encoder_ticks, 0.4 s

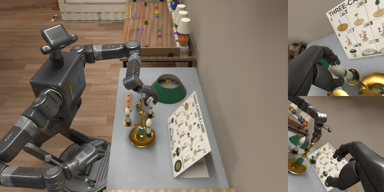R joints 119 112 -105 112 153 -61 -70, 332 -373 340, 35 54 -76, 41 64 65, 49, tips 15 15 124, 24 79 125, 6 78 125, -10 40 66, -22 39 60. L joints 97 18 -91 102 60 -108 115, 493 58 238, 0 1 -100, -80 -59 -1, 33, tips 15 -23 125, 24 -71 125, 7 -71 126, -10 -40 66, -22 -40 59. Torso joints 259. Base. Camera 612 -891 1197, -12 72 -69, 99 16 0
3400,3324,852,3318,3790,1349,1252,49,15,15,124,24,79,125,6,78,125,-10,40,66,-22,39,60,3153,2255,1015,3210,2728,823,3358,33,15,-23,125,24,-71,125,7,-71,126,-10,-40,66,-22,-40,59,259,0,0,2048

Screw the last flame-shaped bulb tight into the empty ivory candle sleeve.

3400,3324,854,3319,3790,1349,1254,49,15,15,124,24,78,125,6,78,125,-10,40,66,-21,39,60,3184,2324,986,3275,2719,968,3198,11,15,-32,124,23,-67,125,6,-65,125,-10,-40,65,-21,-40,58,259,0,0,2048
